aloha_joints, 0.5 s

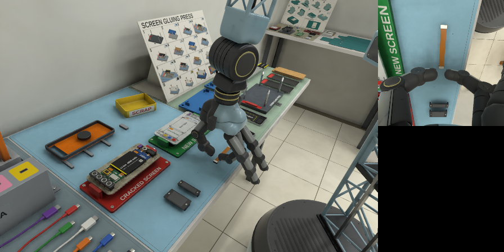R joints 5 50 8 121 -26 11 -115, 580 23 826, -2 2 -100, -78 63 2, 13, tips 0 -19 158, 30 125 157, 0 17 160, -30 124 157. Torso joints 624. Camera 740 554 1285, -12 -82 -56, -99 7 10
[0.082, 0.880, 0.133, 2.111, -0.460, 0.193, -2.002, 0.08, 0.000, -0.019, 0.158, 0.030, 0.125, 0.157, 0.000, 0.017, 0.160, -0.030, 0.124, 0.157, 0.624]

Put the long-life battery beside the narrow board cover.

[0.135, 0.858, 0.234, 1.955, -0.438, 0.393, -2.028, 0.33, 0.000, -0.039, 0.160, 0.030, 0.125, 0.156, 0.000, 0.036, 0.162, -0.030, 0.125, 0.156, 0.624]
